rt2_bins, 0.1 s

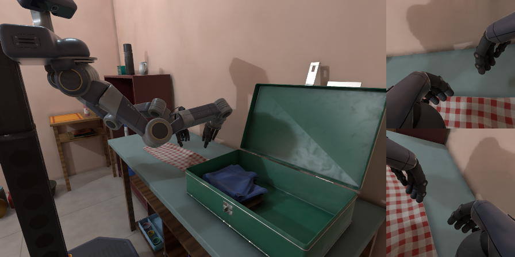R 592 -225 98, -18 19 -97, 61 79 5, 63, tips 15 8 125, 21 86 125, 4 86 125, -13 87 122, -28 89 109. L 520 -145 98, 17 -21 -96, -85 -53 -4, 64, tips 15 -7 124, 21 -86 125, 4 -86 125, -13 -87 121, -28 -89 109. Base. Camera -27 -958 450, 57 77 -28, 80 -61 -3

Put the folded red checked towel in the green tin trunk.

0 128 128 128 128 128 128 86 128 128 128 128 128 128 128 128 128 128 128 128 128 128 128 128 128 128 128 128 128 86 128 128 128 128 128 128 128 128 128 128 128 128 128 128 128 123 116 135
